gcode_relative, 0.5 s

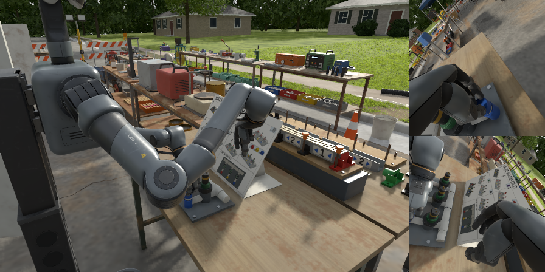R 521 -297 278, 0 0 -100, 42 91 0, 37, tips 16 20 123, 26 74 124, 6 74 125, -13 40 66. L 367 -172 89, 1 -2 -100, -11 99 -2, 8, tips 16 -31 124, 25 -60 125, 6 -51 123, -13 -40 62. Base. Camera -14 -903 665, 49 78 -39, 85 -53 0

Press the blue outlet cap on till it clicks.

T1 G91 G1 X0.0 Y0.0 Z0.0 A0.0 B0.0 C0.0 S37.6
T2 G91 G1 X-0.2 Y1.0 Z7.0 A0.0 B0.0 C0.0 S0.0
T2 M100 (thumb) -0.3 9.1 1.6
T2 M100 (index) 0.6 -8.6 0.8
T2 M100 (middle) 0.0 -9.1 0.9
T2 M100 (ring) -0.1 0.0 1.1
